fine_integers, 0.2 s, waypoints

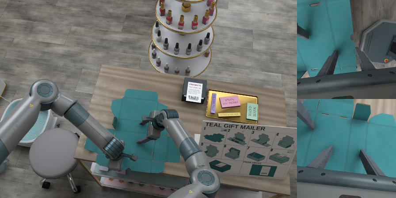R 633 -99 19, -14 48 -86, 96 28 0, 90. L 456 -70 15, 4 1 -100, -96 -27 -4, 59. Base. Camera 192 -352 1339, 42 20 -88, 40 -92 -1
63274,-9873,1884,-16155,-21457,-4378,8996,45565,-7029,1511,-24751,18778,-416,5850,0,0,0

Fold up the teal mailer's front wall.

62835,-9734,-94,-16195,-21531,-4299,9000,46340,-6815,2829,-24715,18716,-497,5625,14,1,-2
